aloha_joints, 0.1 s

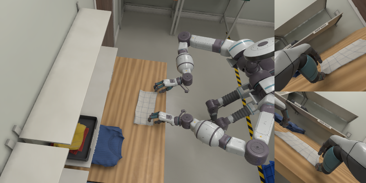R joints 103 50 -88 127 -4 -85 92, 760 -146 826, 59 -8 -80, 79 -12 60, 34, tips 21 31 153, 30 85 154, 6 85 154. L joints 126 49 -111 107 -6 -34 102, 879 113 827, 54 -24 -81, -74 31 -59, 38, tips 21 -29 153, 30 -87 154, 6 -88 154. Torso joints 293. Base. Camera 1257 766 2194, -19 -55 -81, -97 23 7
[2.207, 0.864, -1.945, 1.866, -0.097, -0.585, 1.772, 0.32, 0.021, -0.029, 0.153, 0.030, -0.087, 0.154, 0.006, -0.088, 0.154, 1.799, 0.878, -1.530, 2.222, -0.075, -1.479, 1.605, 0.29, 0.021, 0.031, 0.153, 0.030, 0.085, 0.154, 0.006, 0.085, 0.154, 0.293, 0.000, 0.000, 0.000]

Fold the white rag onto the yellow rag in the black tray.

[2.211, 0.889, -1.950, 1.902, -0.099, -0.596, 1.767, 0.35, 0.021, -0.027, 0.153, 0.030, -0.088, 0.154, 0.006, -0.089, 0.154, 1.805, 0.874, -1.544, 2.246, -0.077, -1.509, 1.611, 0.34, 0.021, 0.029, 0.153, 0.030, 0.088, 0.154, 0.006, 0.088, 0.154, 0.293, 0.000, 0.000, 0.000]
